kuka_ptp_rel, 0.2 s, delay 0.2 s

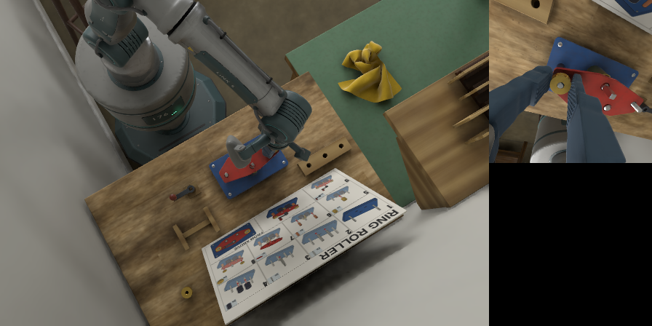R joints -24 17 102 -5 62 -159, 494 181 94, 1 -9 -100, 9 -99 9, 27. Torso joints 39. Camera 633 26 1033, -15 9 -98, 52 85 0

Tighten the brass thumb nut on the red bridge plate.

PTP_REL {A1 0.26, A2 0.21, A3 -0.32, A4 1.66, A5 1.26, A6 22.26}
GRIP(16.3)
